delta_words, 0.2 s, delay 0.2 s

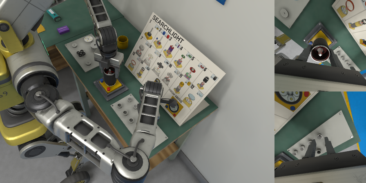R 90 811 416, 0 100 0, 24 0 -97, 30. L -75 755 611, 0 100 0, 94 0 -35, 58. Base. Camera 860, 5 83 56, 100 -6 0

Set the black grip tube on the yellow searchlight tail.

R right 0 L down 17 tipaway 0 close 4 B500500500
